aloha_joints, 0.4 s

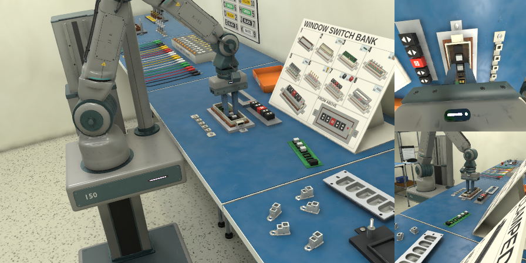R joints -75 17 17 120 -7 44 93, 60 414 34, 0 0 -100, 6 -100 0, 20. Torso joints 401. Base. Camera 1250 28 601, -87 20 -45, 28 95 -12
[-1.317, 0.300, 0.292, 2.090, -0.124, 0.765, 1.629, 0.18, 0.401, 0.000, 0.000, 0.000]

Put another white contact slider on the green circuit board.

[-1.316, 0.298, 0.292, 2.088, -0.122, 0.771, 1.628, 0.06, 0.401, 0.000, 0.000, 0.000]
